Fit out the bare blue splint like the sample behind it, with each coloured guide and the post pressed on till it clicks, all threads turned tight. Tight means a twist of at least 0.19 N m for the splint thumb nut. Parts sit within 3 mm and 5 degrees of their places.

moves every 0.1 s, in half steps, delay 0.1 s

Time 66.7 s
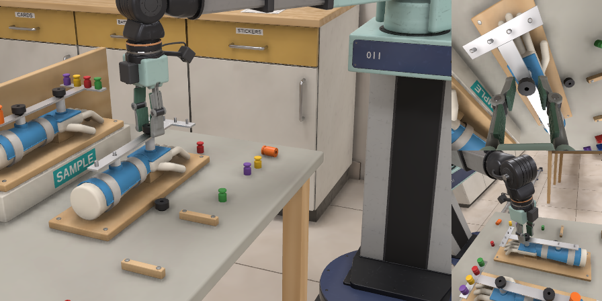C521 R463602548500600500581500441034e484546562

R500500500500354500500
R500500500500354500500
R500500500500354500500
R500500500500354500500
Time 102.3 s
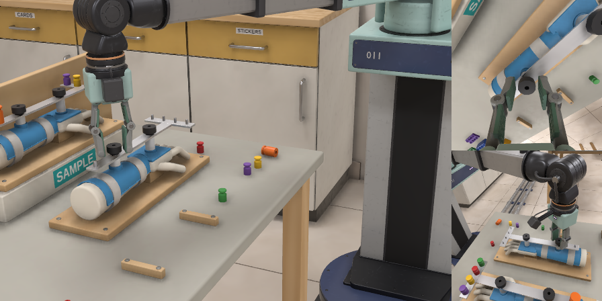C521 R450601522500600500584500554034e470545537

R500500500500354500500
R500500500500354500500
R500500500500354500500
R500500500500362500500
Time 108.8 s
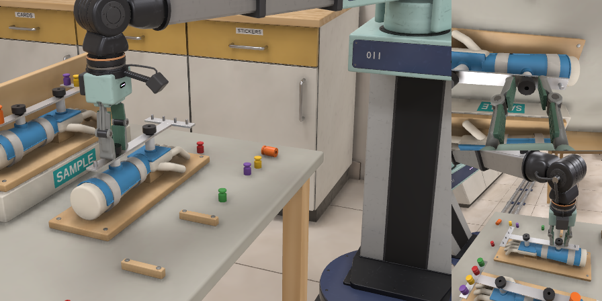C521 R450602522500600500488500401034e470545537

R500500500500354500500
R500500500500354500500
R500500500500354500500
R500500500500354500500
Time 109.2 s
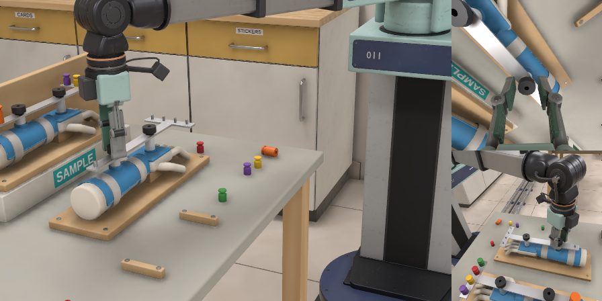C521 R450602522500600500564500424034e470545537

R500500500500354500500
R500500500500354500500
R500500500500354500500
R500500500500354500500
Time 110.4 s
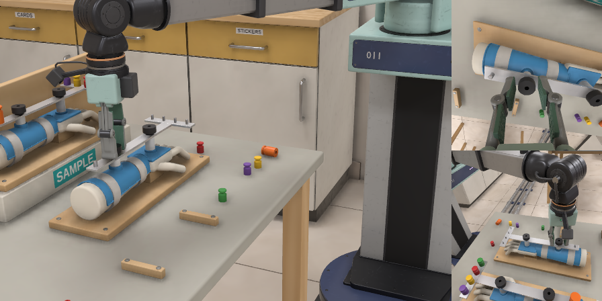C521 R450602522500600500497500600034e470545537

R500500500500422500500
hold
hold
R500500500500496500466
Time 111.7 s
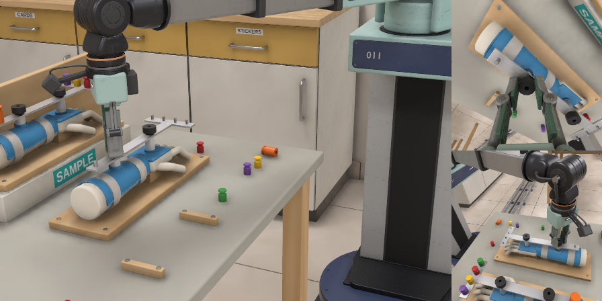C521 R450602522500600500484500599024e470545537

R500500500500642500500
R500502500500644500500
R500502500500646500500
R500502500500646500500
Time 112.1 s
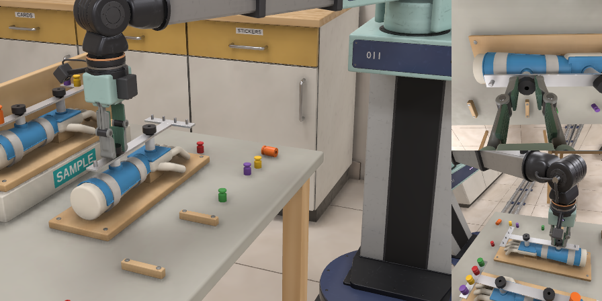C521 R450602522500600500558500581024e470545537

R500502500500646500500
R500502500500646500500
R500502500500646500500
R500502500500646500500
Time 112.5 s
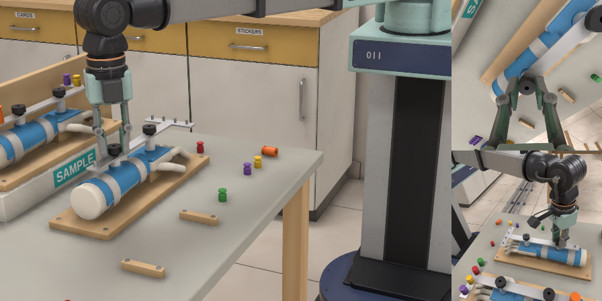C521 R450602522500600500599500512024e470545537

R500502500500646500500
R500502500500646500500
R500502500500646500500
R500502500500646500500
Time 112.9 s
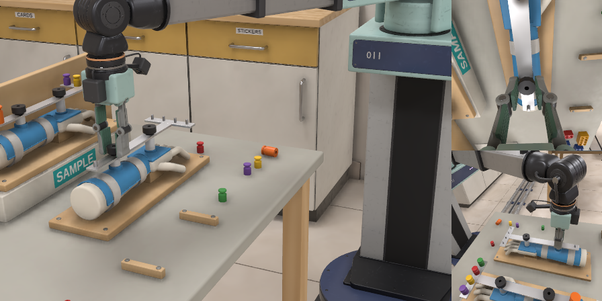C521 R450602522500600500577500436024e470546537

R500502500500646500500
R500502500500646500500
R500502500500646500500
R500502500500646500500
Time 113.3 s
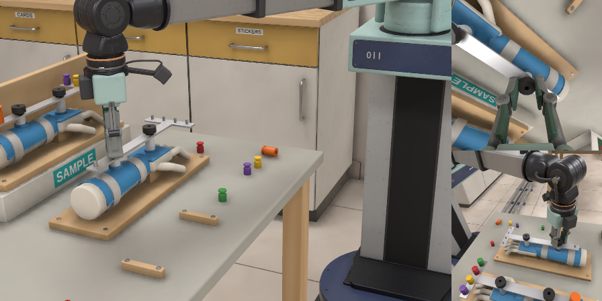C521 R450602522500600500505500400024e470546537

R500502500500646500500
R500502500500648500500
R500502500500648500500
R500502500500646500500
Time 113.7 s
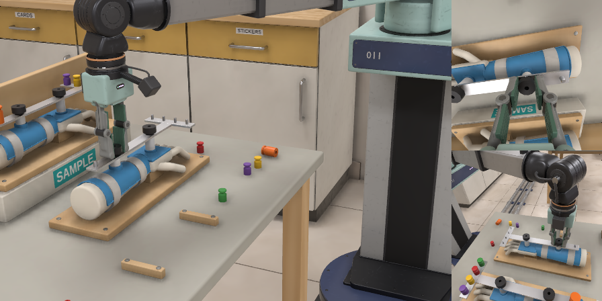C521 R450602522500600500430500428024e470546537

R500502500500646500500
R500502500500646500500
R500502500500646500500
R500502500500646500500
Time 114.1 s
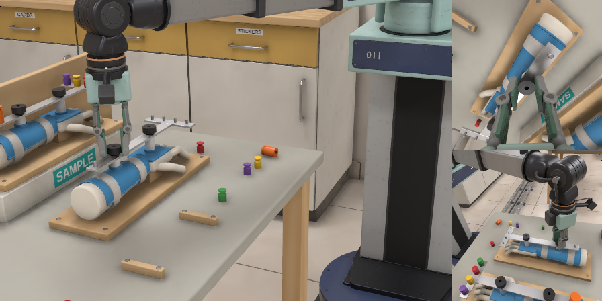C521 R450602522500600500400500503024e470546537

R500502500500622500500
R500502500500578500500
hold
hold
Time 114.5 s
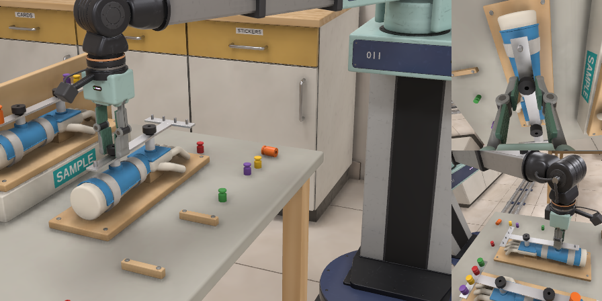C521 R450602522500600500420500560024e470546537

hold
hold
R500502500500500500510
hold
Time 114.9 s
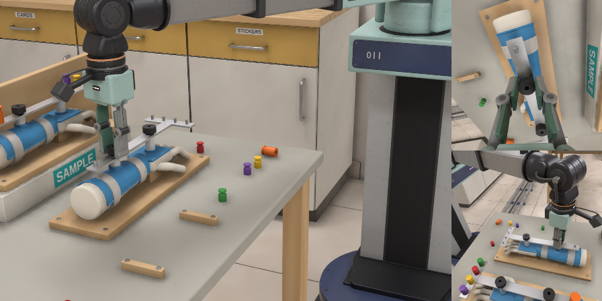C521 R450602522500600500422500563024e470546537

hold
hold
R500498500500492500500
R500500500500454500500
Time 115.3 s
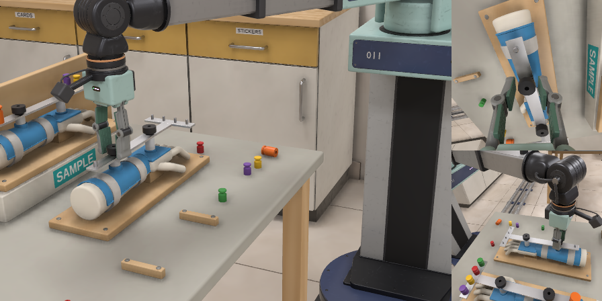C521 R450602522500600500422500563034e470546537

R500500500500410500500
R500500500500376500500
R500500500500360500500
R500500500500356500500
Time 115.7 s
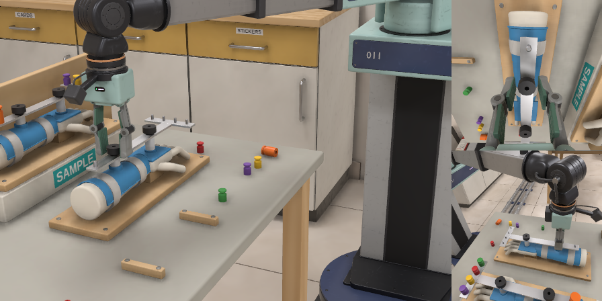C521 R450602522500600500402500519034e470546537

R500500500500354500500
R500500500500354500500
R500500500500354500500
R500500500500354500500
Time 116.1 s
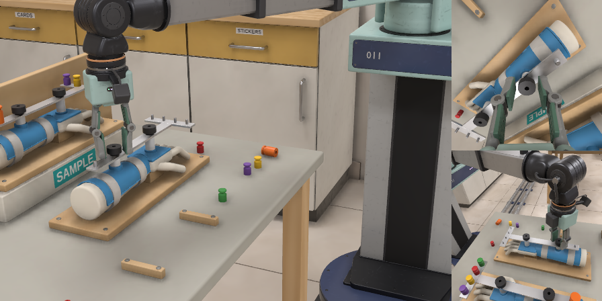C521 R450602522500600500419500441034e470546537

R500500500500354500500
R500500500500354500500
R500500500500354500500
R500500500500354500500
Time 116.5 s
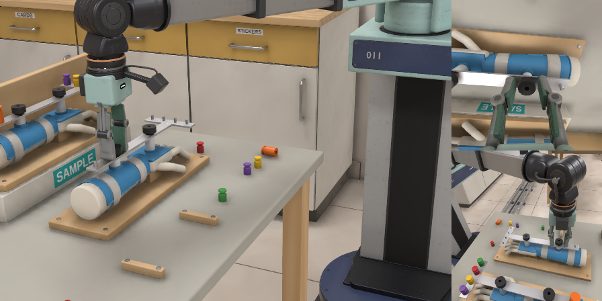C521 R450602522500600500488500401034e470546537

R500500500500354500500
R500500500500354500500
R500500500500354500500
R500500500500354500500
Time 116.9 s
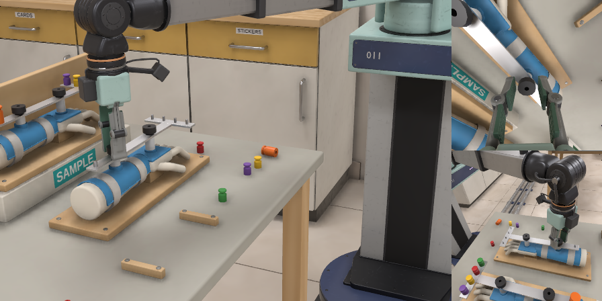C521 R450602522500600500565500424034e470546537

R500500500500354500500
R500500500500354500500
R500500500500354500500
R500500500500354500500
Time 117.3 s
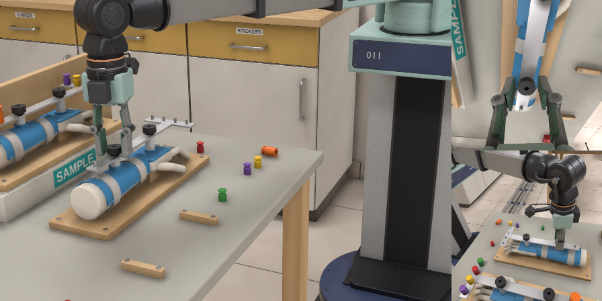C521 R450602522500600500600500495034e470546537

R500500500500354500500
R500500500500354500500
R500500500500354500500
R500500500500354500500
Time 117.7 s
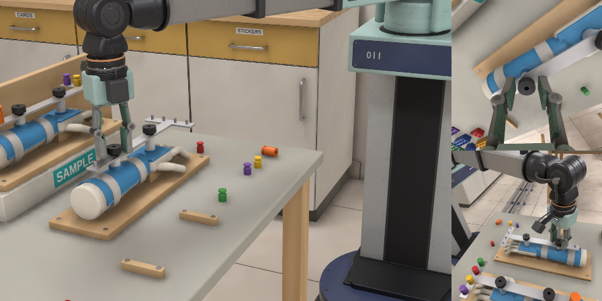C521 R450602522500600500571500570034e470546537

R500500500500354500500
R500500500500354500500
R500500500498362500500
R500500500498400500500
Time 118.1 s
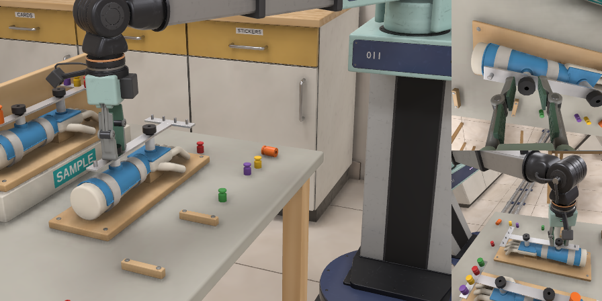C521 R450602522500600500497500600034e470546537

R500500500500444500500
hold
R500500500500494500466
hold
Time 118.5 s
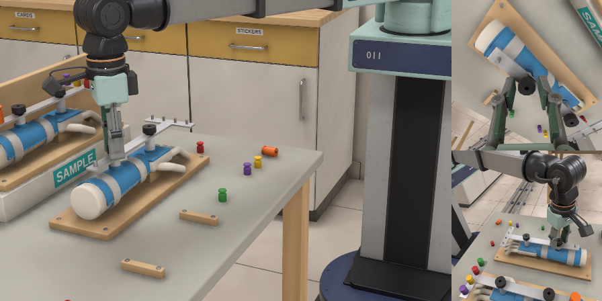C521 R450602522500600500464500593034e470546537

hold
hold
R500500500500508500500
R500500500500546500500
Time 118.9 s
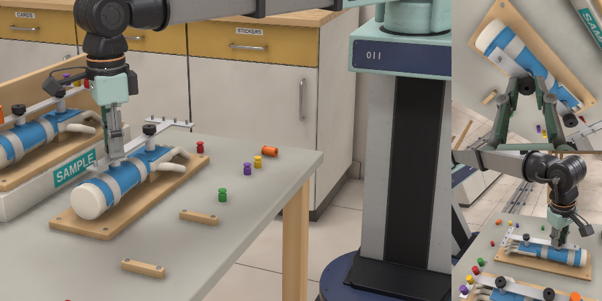C521 R450602522500600500464500593024e470546537

R500500500500590500500
R500500500500624500500
R500500500500638500500
R500500500500644500500
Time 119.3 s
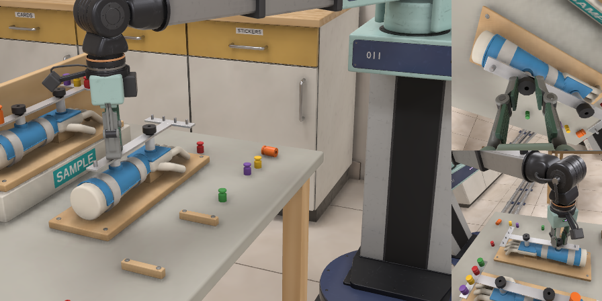C521 R450602522500600500512500599024e470546537

R500500500500646500500
R500500500500646500500
R500500500500646500500
R500500500500646500500
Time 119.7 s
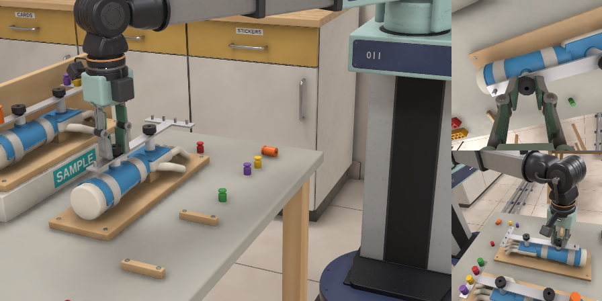C521 R450602522500600500580500560024e470546537

R500500500500646500500
R500500500500646500500
R500500500500646500500
R500500500500646500500
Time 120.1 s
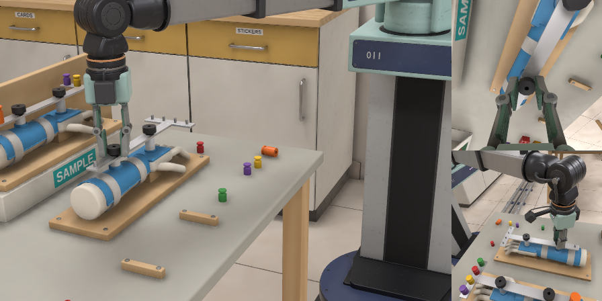C521 R450602522500600500598500482024e470546537

R500500500500646500500
R500500500500646500500
R500500500500646500500
R500500500500646500500
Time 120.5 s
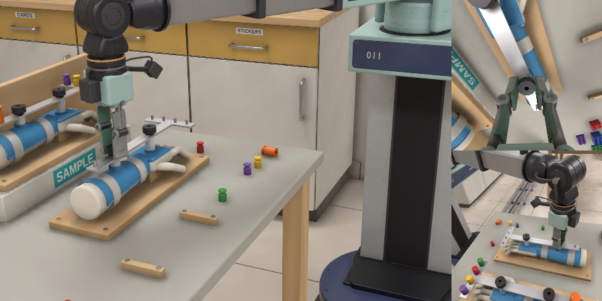C521 R450602522500600500554500416024e470546537

R500500500500646500500
R500500500500646500500
R500500500500646500500
R500500500500648500500
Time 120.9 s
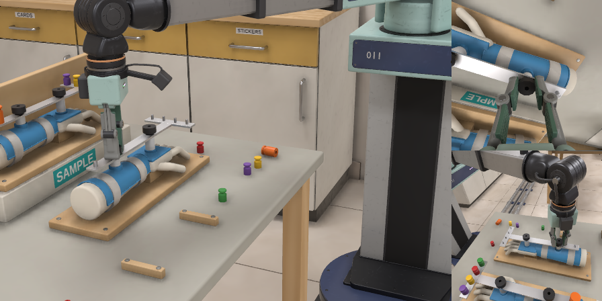C521 R450602522500600500475500403024e470546537

R500500500500648500500
R500500500500646500500
R500500500500646500500
R500500500500646500500
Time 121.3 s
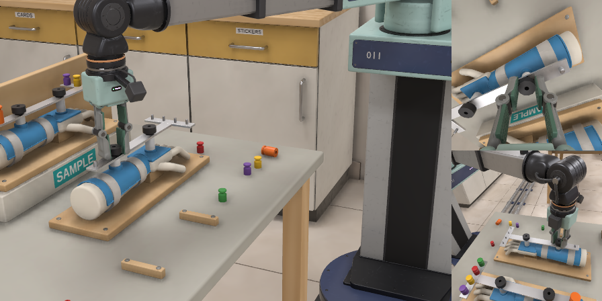C521 R450602522500600500412500453024e470546537

R500500500500646500500
R500500500500646500500
R500500500500638500500
R500500500500600500500
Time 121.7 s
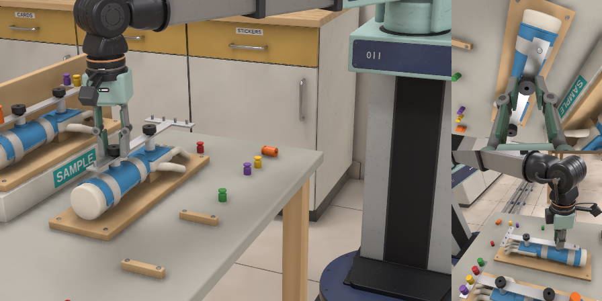C521 R450602522500600500405500533024e470546537

R500500500500556500500
hold
R500500500500508500500
hold
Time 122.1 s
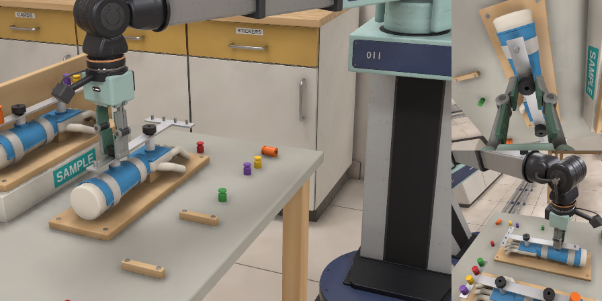C521 R450602522500600500422500562024e470546537

hold
hold
R500500500500500500510
hold
hold
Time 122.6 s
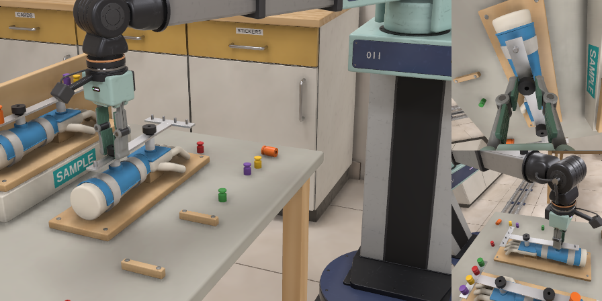C521 R450602522500600500422500563025e470546537

hold
hold
hold
R500500500500474500500
R500500500500432500500
